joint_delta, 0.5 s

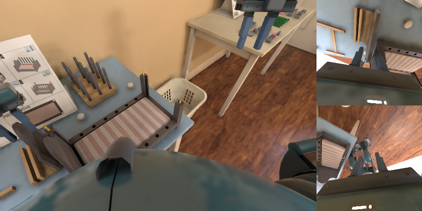R joints 116 60 -99 93 -65 112 -128, 409 -327 299, -24 6 -97, -25 -97 0, 35. L joints 111 69 -115 114 -72 87 -108, 358 300 154, -22 -13 -97, 51 -86 0, 35. Torso joints 323. Base. Head -12 52. Camera 103 -16 504, 60 -13 -79, -21 -98 0

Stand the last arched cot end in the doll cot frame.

L500500500500500501500465 B500500500
